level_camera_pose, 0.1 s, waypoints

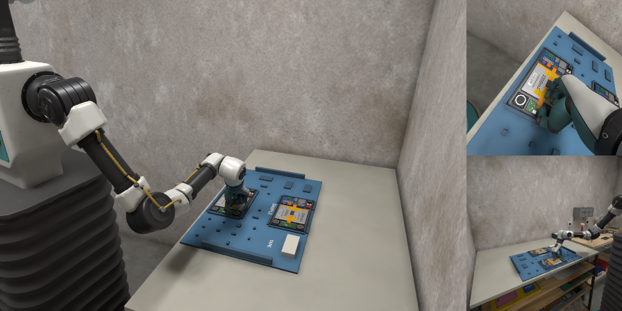R -13 667 1018, -18 98 -9, 34 15 93, 10, tips 17 29 106, 18 64 106, 6 43 74, -10 40 66, -22 39 60. Base. Camera 682, 0 40 91, 100 0 0
R497667504482598491534515593010t500500500i500500500m500500500r500500500l500500500 B500500500

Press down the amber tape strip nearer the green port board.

R497666504481598490534516593011i499503503
